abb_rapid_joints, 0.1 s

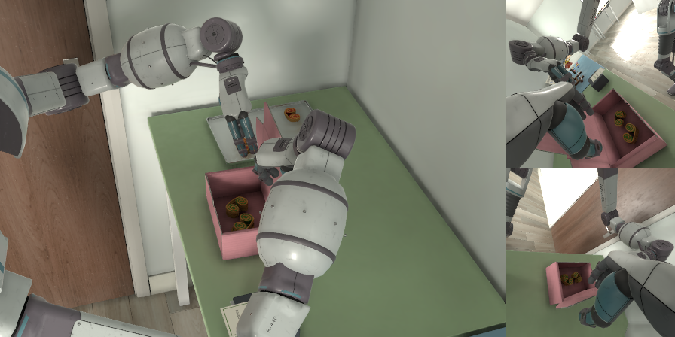R joints 73 11 -50 92 86 -88 -73, 636 176 244, 26 25 -93, -69 73 0, 59, tips 22 18 153, 30 97 155, 6 97 155. L joints 35 58 -6 106 100 -87 -69, 583 383 213, 22 -8 -97, 1 100 -8, 58, tips 21 -19 153, 30 -97 155, 6 -97 155. Torso joints 534. Base. Camera 361 -823 1154, 15 75 -64, 98 -19 1
T_ROB_R: MoveAbsJ [73.4,11.5,-50.3,91.8,85.6,-88.0,-73.1], vmax, fine, tool0;
T_ROB_R: g_MoveTo 58.9;
T_ROB_R: Set_thumb [21.6,18.0,153.5];
T_ROB_R: Set_index [29.6,97.4,154.7];
T_ROB_R: Set_middle [5.9,97.2,154.5];
T_ROB_L: MoveAbsJ [35.4,58.2,-5.9,106.4,99.6,-87.1,-69.0], vmax, fine, tool0;
T_ROB_L: g_MoveTo 58.1;
T_ROB_L: Set_thumb [21.4,-18.5,153.3];
T_ROB_L: Set_index [30.2,-96.9,154.9];
T_ROB_L: Set_middle [5.5,-97.3,154.8];
Set_torso [534.4];
Set_base [0.0,0.0,0.0];

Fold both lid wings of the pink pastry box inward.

T_ROB_R: MoveAbsJ [73.2,11.1,-50.6,91.4,84.9,-87.4,-73.0], vmax, fine, tool0;
T_ROB_R: g_MoveTo 58.7;
T_ROB_R: Set_thumb [21.6,18.2,153.5];
T_ROB_R: Set_index [29.6,97.2,154.7];
T_ROB_R: Set_middle [5.9,97.4,154.5];
T_ROB_L: MoveAbsJ [40.2,57.9,-7.6,102.2,102.9,-93.5,-78.3], vmax, fine, tool0;
T_ROB_L: g_MoveTo 58.0;
T_ROB_L: Set_thumb [21.6,-19.0,153.3];
T_ROB_L: Set_index [30.1,-97.1,155.0];
T_ROB_L: Set_middle [5.6,-97.4,154.8];
Set_base [0.1,0.0,0.0];
